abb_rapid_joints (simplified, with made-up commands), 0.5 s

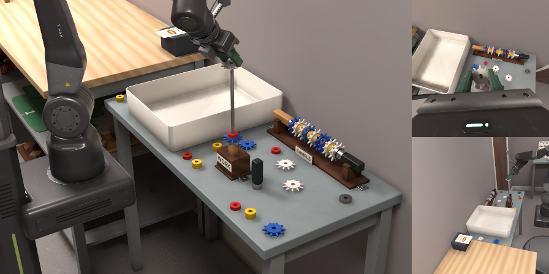R joints 29 5 98 37 52 116, 454 -157 336, 63 19 -75, 30 -95 1, 36. Torso joints 422. Base. Camera -380 -1478 979, 43 76 -49, 86 -51 -4
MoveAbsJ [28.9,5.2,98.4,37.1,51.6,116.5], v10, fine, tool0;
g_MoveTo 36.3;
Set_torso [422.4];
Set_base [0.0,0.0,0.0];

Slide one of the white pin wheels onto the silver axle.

MoveAbsJ [28.9,6.0,99.4,38.0,50.1,115.0], v30, fine, tool0;
g_MoveTo 26.6;
Set_base [0.1,0.0,0.0];
